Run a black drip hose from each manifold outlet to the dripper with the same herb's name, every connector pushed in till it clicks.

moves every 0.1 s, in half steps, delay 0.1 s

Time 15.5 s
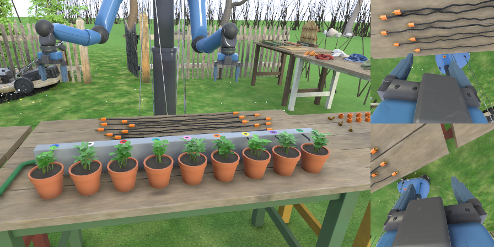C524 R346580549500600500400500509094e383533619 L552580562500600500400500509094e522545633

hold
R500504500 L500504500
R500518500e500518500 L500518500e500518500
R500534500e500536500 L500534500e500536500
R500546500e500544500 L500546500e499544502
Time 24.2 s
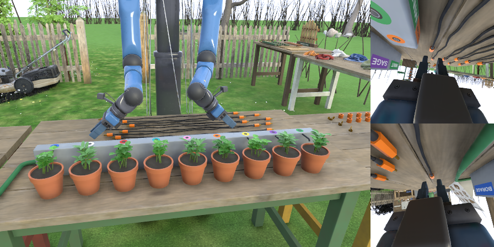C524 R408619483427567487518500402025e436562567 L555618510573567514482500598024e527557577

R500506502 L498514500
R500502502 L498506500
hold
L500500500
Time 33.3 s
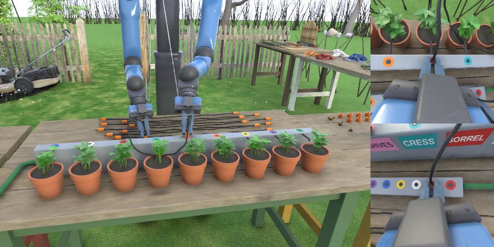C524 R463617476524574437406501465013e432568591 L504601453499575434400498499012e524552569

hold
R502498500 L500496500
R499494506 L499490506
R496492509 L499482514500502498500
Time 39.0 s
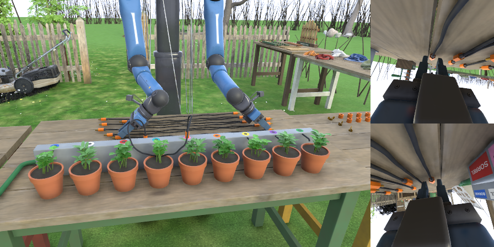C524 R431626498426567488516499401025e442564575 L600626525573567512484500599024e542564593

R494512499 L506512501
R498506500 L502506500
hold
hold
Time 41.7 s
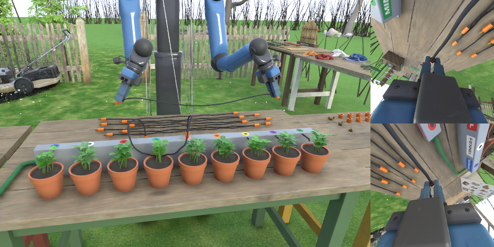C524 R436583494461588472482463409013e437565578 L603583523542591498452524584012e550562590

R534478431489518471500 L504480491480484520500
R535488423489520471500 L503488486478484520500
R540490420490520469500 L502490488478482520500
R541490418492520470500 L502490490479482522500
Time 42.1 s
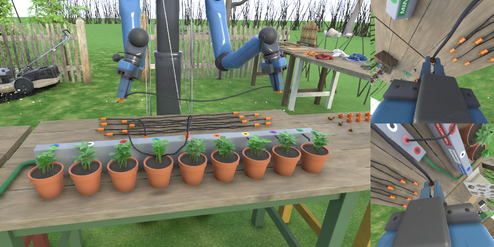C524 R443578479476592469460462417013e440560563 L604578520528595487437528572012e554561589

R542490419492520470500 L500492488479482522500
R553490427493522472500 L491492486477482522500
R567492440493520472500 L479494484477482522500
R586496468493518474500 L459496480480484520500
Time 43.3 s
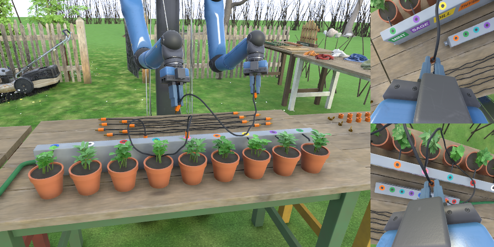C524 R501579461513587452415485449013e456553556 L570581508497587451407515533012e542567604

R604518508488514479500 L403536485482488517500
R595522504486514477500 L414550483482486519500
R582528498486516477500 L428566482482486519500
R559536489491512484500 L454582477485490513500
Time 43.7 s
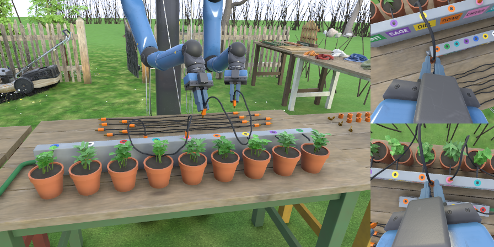C524 R523584463520579442408495461013e463552558 L550592505491579440402505521012e537568616

R538540483494506491500 L478588469490494508500
R520538481 L494572456
R507534485 L506546448
R502522488 L508524457
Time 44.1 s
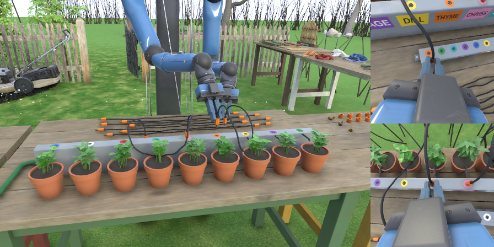C524 R531592459523575438406499465013e466549556 L545608497489575435401501517012e538568612

R499512494 L505510473
R498504498 L503504486
L501502496
R500500502
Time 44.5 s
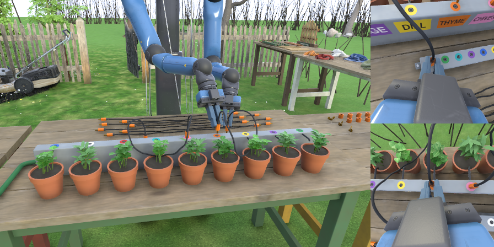C524 R531595458523575438406500465013e467548556 L546611491490575435401501517012e538567608

L500498498
hold
hold
R498504500498502498500 L500504500
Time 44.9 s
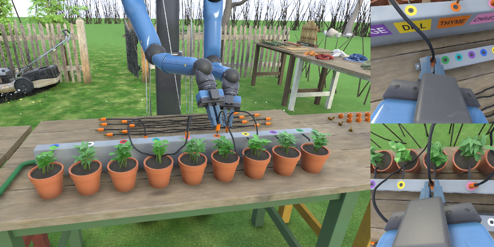C524 R531595458523575438406499465013e467548556 L546611491490575435401501517012e538567608

R498510500497502495500 L502508502498500502500
R498512500 L502508502
R500508500 L500508500
R500508500 L500510500
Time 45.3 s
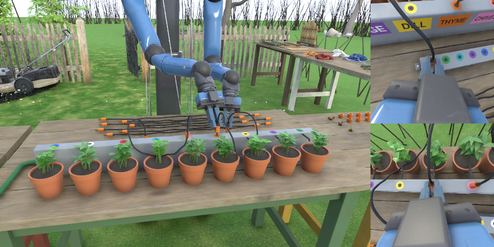C524 R531597458523574437406501466013e466549556 L546612491489574434401501517012e538567608

R500514500 L500514500
R498528502504500501500 L502526502504500499500
R496548501509500504500 L504542501508500500500
R492568500513500507500 L506552503512500500500
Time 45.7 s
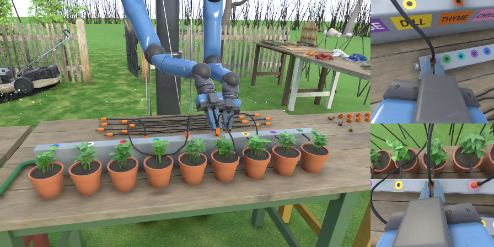C524 R531598458524574437406501466013e466549556 L546615491489574434401501517012e538567608

R489578502515500509500 L507562504516500499500
R489580502517502509500 L507558504
R489566502 L506554503
R494546501511502506500 L504538501510498500500
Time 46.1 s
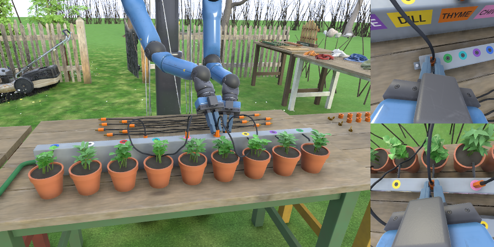C524 R531601458524574437406501466013e468546554 L546617491489574434402501517012e539567606

R496524501506500503500 L502518500504498499500
R498508500504500503500 L502506498502498498500
R500498500502500500500 L500496498
R500496500 L500494498500500500500
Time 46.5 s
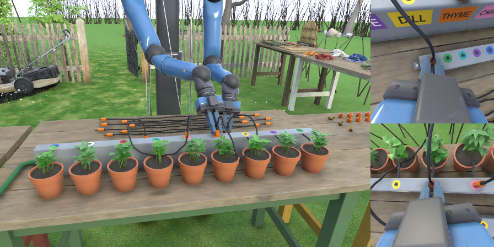C524 R531601458524574437406501466013e466549556 L546617491489574434401500517012e538568608

hold
R500494500
hold
R500496500
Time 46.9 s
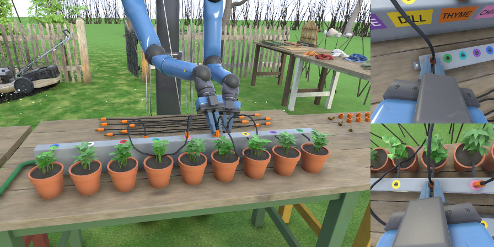C524 R531601458523575438406501466013e466549556 L546617491489575435401500517012e538567608

R500502500 L500500498
R500508500498500500512 L500506498498500500512
R500506500 L500504498
R500504500 L500502498
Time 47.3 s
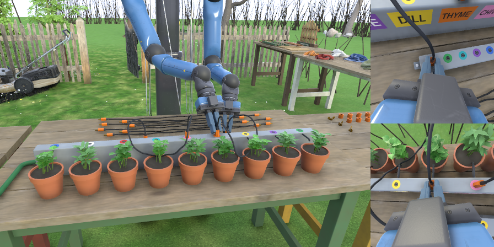C524 R531601458524574437406501466013e466548556 L546617491489574434401500517012e538567608

R500502500502500500500 L500500498
R500500500 L500500500
R497492506 L500496508
R493484515 L501492516500500498500
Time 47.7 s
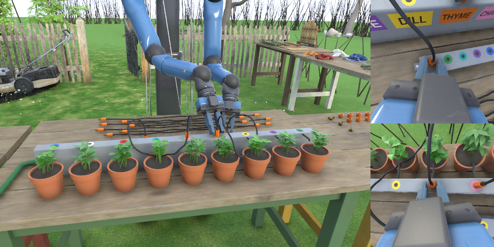C524 R531600458523575438406501466025e466549556 L546616491489575434401500517024e538567608

R491470525503494507500 L503484525503502496500
R491456527508490514500 L506480534507504493500
R491446525510486520500 L508478540513510486500
R490440520513482525500 L508476542518516481500
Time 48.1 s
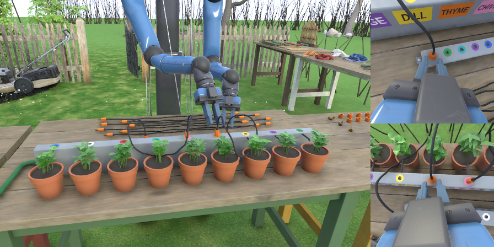C524 R529591464521579443409494459025e465551558 L547612498491579439402506521024e538568613

R484442519517480528500 L510472543523518478500
R475450522517480528500 L511468539525520476500
R460466529515480527500 L512464533525520476500
R444484536515480527500 L512460531523518478500
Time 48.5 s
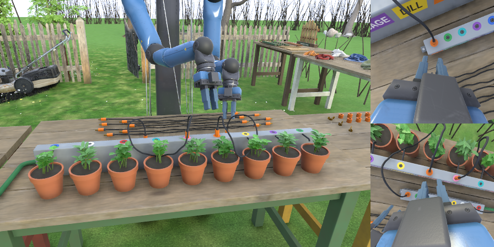C524 R523581469511589455419482444025e467548555 L550605507498589454409517537024e538568611

R435496540517480528500 L513458529523518478500
R430500543515480529500 L515460529525520476500
R428502543513480529500 L519468528525520476500
R428506543513480527500 L525478527523520476500
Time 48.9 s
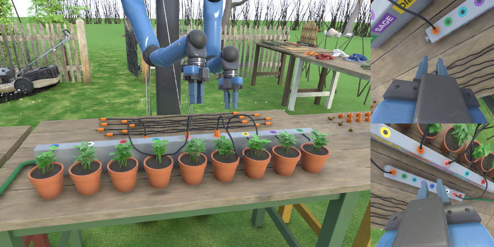C524 R508580478498594466434473430025e463551558 L554597514509595470419524553024e538567606

R431512541511478527500 L533496531523520476500
R433518542511478527500 L539510532525518476500
R435528540509478526500 L542518533525518478500
R436536536509478528500 L544520533523518478500
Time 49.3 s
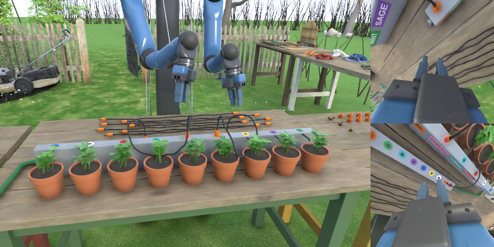C524 R494584488485595472453468418025e457557564 L562598520522596485433526569024e538567604

R436538536509478528500 L546520534523518476500
R438538537509480528500 L545520531523518476500
R438538537511480529500 L545520531523518476500
R438538535513480529500 L545520531523518478500
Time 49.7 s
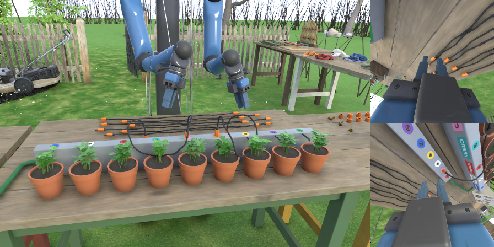C524 R480593496469592475474467409025e451561572 L572603528538592498448523582024e538567606

R438538535513480529500 L543518529521518478500
R440536535513480529500 L543518529521518478500
R440536535515482529500 L543518531523518478500
R440536535515482529500 L541518528523518478500
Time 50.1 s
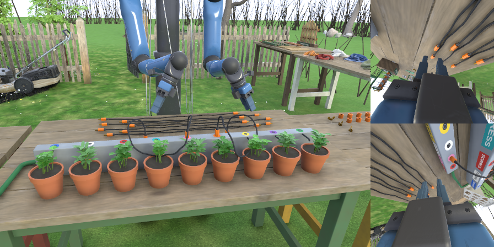C524 R466601504453585478496473404025e446564579 L582607534554584506464516592024e538567609

R442536534515482529500 L538520524521518478500
R445536532515482529500 L532524523521518478500
R450538529517486530500 L527528520520518480500
R456538526519490528500 L522530512518516481500
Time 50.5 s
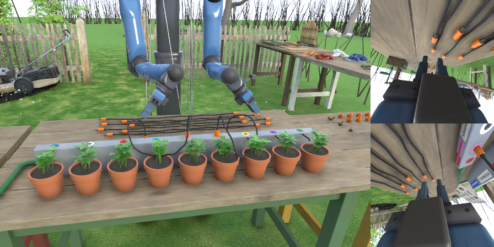C524 R453610511437575481513486402025e441566585 L590612539568573511479505598024e538568612

R465540524518492524500 L518532510513510486500
R472542519515496519500 L513532509507506493500
R482536511508498512500 L507526505
R491526504 L504520503
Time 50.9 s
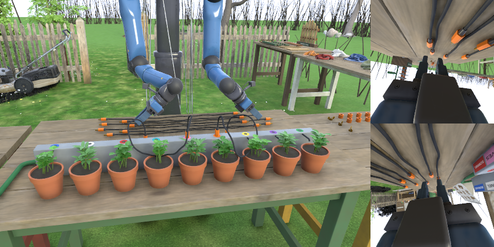C524 R447618515427567486518499402025e441566585 L593618541573567512485499599024e537568612

R495516503500500500500
R498506502 L500504500
R500502500
hold
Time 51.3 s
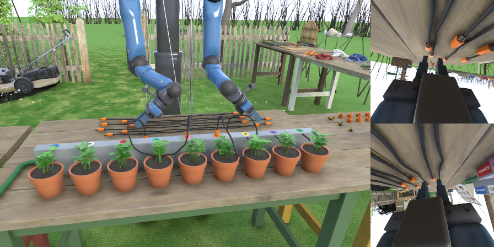C524 R446621515427567486518499402025e441566585 L593621541573567511485500599024e537568612

hold
R474504499 L524506503498498498500
R450512496502500500500 L547512507498496498500
R450518494 L547518507500496500500
R463522493 L538522505
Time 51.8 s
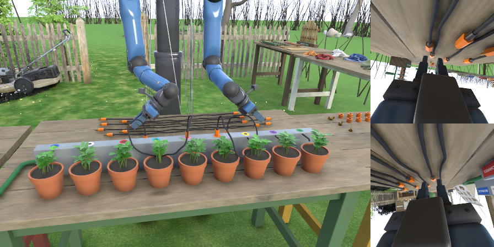C524 R441622515427567487518500402025e439567587 L598622542574567512483500599024e538568611

R474522495 L526522505
R484518499 L516518503
R494512501 L508512502
R498506500 L502506500
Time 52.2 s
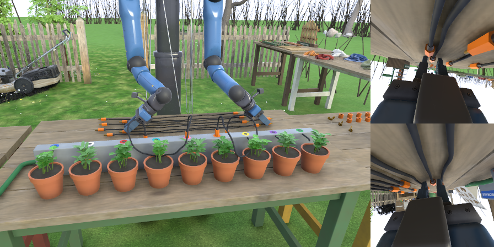C524 R435627513427567487518500402025e437567587 L605627543573567513482500598024e539567609

hold
hold
hold
R500502500500500500476 L500502500500500500476
hold
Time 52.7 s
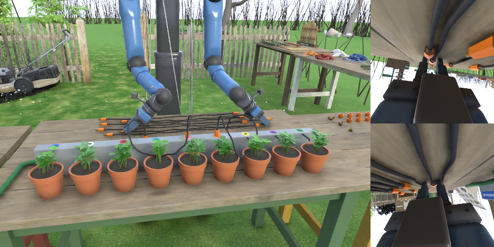C524 R434627514427567487518500402025e438567587 L605628543573567513482500598024e539567609

hold
hold
hold
hold
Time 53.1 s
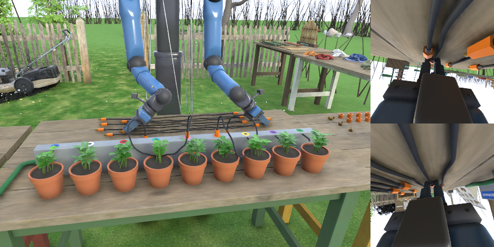C524 R434628514427567486518500402013e438567587 L605628543573567513482500598012e539567609

hold
hold
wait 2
R503488484498504498500 L503488484496498501500
R506472469495506493500 L504472468491494504500
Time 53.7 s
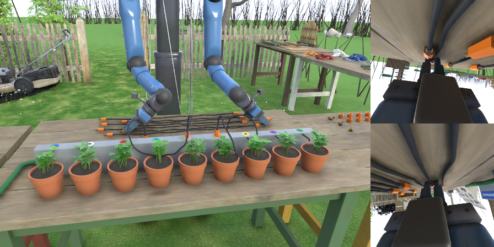C524 R435627512427567487517499401013e438567586 L605627542573567513482501598012e540567608

R508458457491510486500 L506458458486488508500
R509450455487514483500 L507448454482482509500
R506440458484516478500 L504438460478478510500
R501432465480514478500 L498432469475476511500
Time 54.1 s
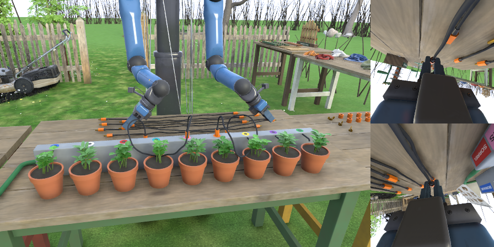C524 R436616503435575487507488401013e439566582 L606615532567573512469513594012e542566601

R494426478480514478500 L491426482475476511500
R490422488480516476500 L486420489473478511500
R489420492480516478500 L483420495473478511500
R491420492480516478500 L483420495475476511500
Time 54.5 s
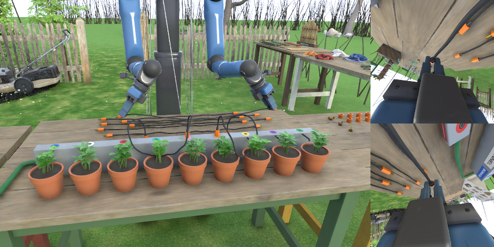C524 R435598499448583481492473404013e437566583 L603598529558581507452528583012e543566599

R492422490482518478500 L485422495477476512500
R491428484484518478500 L483428493475476511500
R494442468484520477500 L480442488475476511500
R497456453486520477500 L478456486475476513500
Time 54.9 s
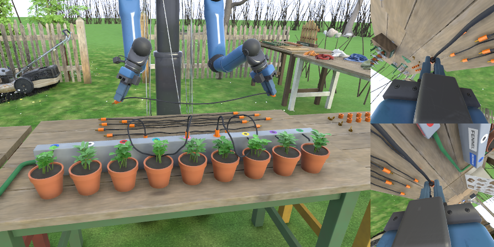C524 R433583495461589476473463411013e436565578 L599583527550587501435537566012e545564595

R500472437486520477500 L475472481475478513500
R503486423486518477500 L474486477475478511500
R504490417487518475500 L472492474475476511500
R506492418489520475500 L472492474475476511500
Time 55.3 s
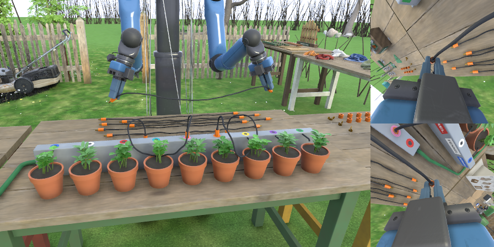C524 R434578479473592472453462420013e437561565 L593578522542590492421541545012e546564593

R506492416491520476500 L472490476473478511500
R508490418490520476500 L470492476473478511500
R510490427490520476500 L462494474475478513500
R516492438491520476500 L452494474475478513500
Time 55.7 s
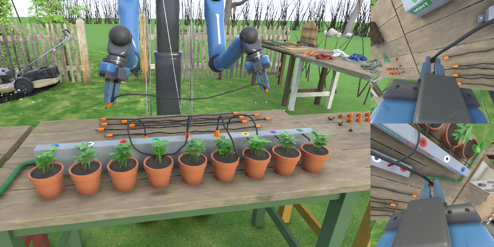C524 R435577461486594469434467432013e436554551 L586576516536591480411540522012e544564593

R528496459490520478500 L434496473473476511500
R539500479490520478500 L414500471473476511500
R546500493488518477500 L403502473475478511500
R549502499486518479500 L399502474475480511500
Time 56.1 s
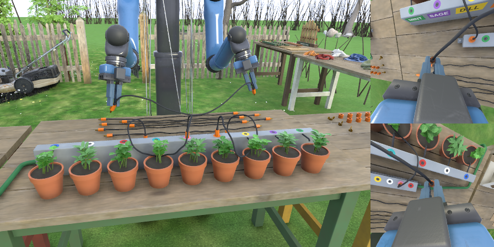C524 R443576454497593463420475445013e436553549 L568576510533589469406534498012e540565596

R551502500486518479500 L397504474475478513500
R553506500486518479500 L398508472475478513500
R557510499486518479500 L401520474475478511500
R565516501486518479500 L404532479475478511500
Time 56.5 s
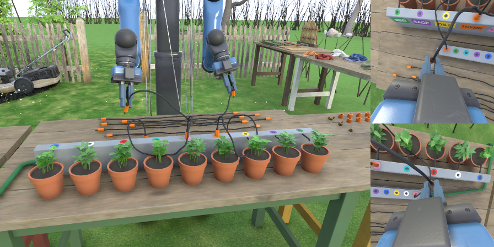C524 R455578454505588453410484460013e439556555 L546579504532585458406523476012e534566599

R571518500486518479500 L407540484475480511500
R571522500486518479500 L411546487475480511500
R564526496484518478500 L421558485475478513500
R553532492486518479500 L436570481475478513500
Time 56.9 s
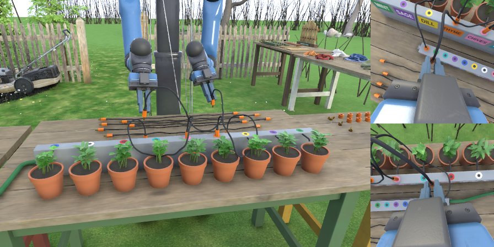C524 R470583453511581442403495475013e442559561 L526589501533579448410509458012e531567604

R540538485489514484500 L460584476482484509500
R524542480492508488500 L484590468489490506500
R512538482 L500570457
R505530485 L508544449
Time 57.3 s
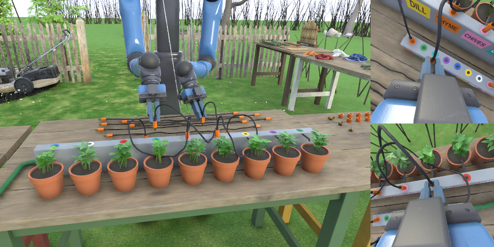C524 R477592450514576436402503482013e443559562 L520607494534575443414500449012e530566602

R502520490 L508524457
R501512496 L507510473
R500504498 L505504485
R500500500 L501500494
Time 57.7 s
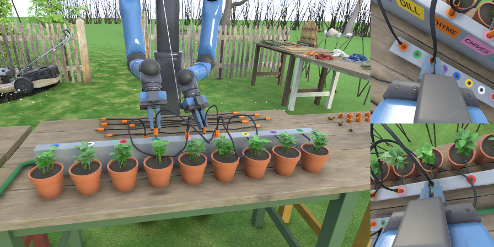C524 R477595448514576436402503482013e443559561 L522611487533575443414500449012e528565596

hold
hold
L500500500
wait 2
R500502500500502500500 L502504502498500502500
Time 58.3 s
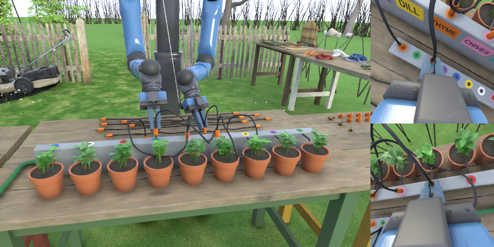C524 R477595448514576436402503482013e443559561 L522611486533575443414500449012e528564595

R500506502 L504508503
R500508502498500500500 L504508503
R500508500 L502508502
R500510500 L500510500
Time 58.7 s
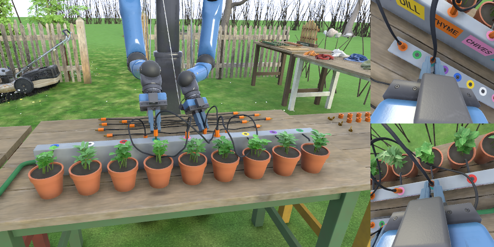C524 R477597448514575436402503483013e443559561 L522612487533575442414499450012e529565596

R500514500 L500514500
R500528502504500503500 L500526502504500501500
R498546502507500504500 L502540502508500502500
R498560502514500503500 L504550503511500504500
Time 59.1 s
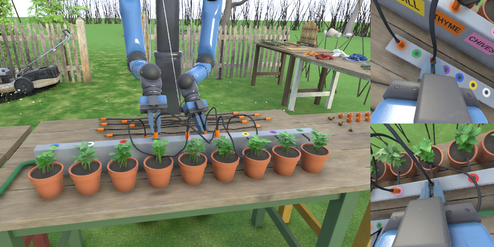C524 R477599448513575435402502483013e444558561 L522616487533575443414499449012e528564595

R498572502518500503500 L503560505515500505500
R498566502 L503556505
R498562502 L504552503
R498544502512500500500 L504536503510500502500
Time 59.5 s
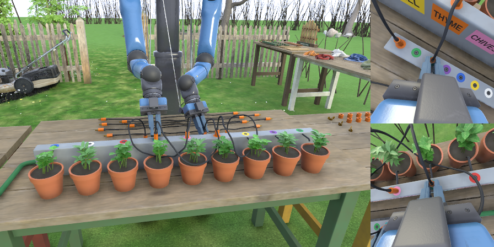C524 R477601448513575435402502483013e444558559 L522617487533575443414499449012e528564593

R500522502506500499500 L502518500504500501500
R500508500504500499500 L502504500502500500500
R500496500502500498500 L502496498500500500500
R500494500 L500494498
